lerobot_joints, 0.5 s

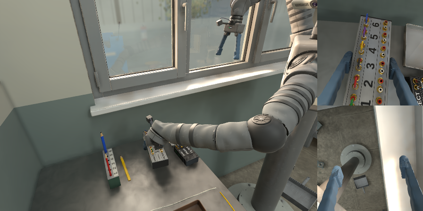R joints 161 7 -130 106 -39 69 158, 389 25 1212, 8 13 -99, 85 -53 0, 124. L joints 40 75 -55 78 131 -54 136, 568 514 846, 49 -42 -76, -65 -76 0, 74. Camera 137 1042 1428, 52 -71 -47, -82 -57 -5
{"right_j1.pos": 161.2, "right_j2.pos": 7.3, "right_j3.pos": -130.2, "right_j4.pos": 106.4, "right_j5.pos": -39.2, "right_j6.pos": 69.3, "right_j7.pos": 158.5, "right_grip.pos": 100, "left_j1.pos": 39.5, "left_j2.pos": 75.4, "left_j3.pos": -55.4, "left_j4.pos": 78.3, "left_j5.pos": 130.9, "left_j6.pos": -53.9, "left_j7.pos": 135.9, "left_grip.pos": 60}

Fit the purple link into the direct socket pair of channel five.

{"right_j1.pos": 161.2, "right_j2.pos": 7.4, "right_j3.pos": -130.2, "right_j4.pos": 106.4, "right_j5.pos": -39.2, "right_j6.pos": 69.3, "right_j7.pos": 158.4, "right_grip.pos": 100, "left_j1.pos": 37.8, "left_j2.pos": 71.4, "left_j3.pos": -55.6, "left_j4.pos": 73.9, "left_j5.pos": 129.5, "left_j6.pos": -51.2, "left_j7.pos": 133.2, "left_grip.pos": 52}
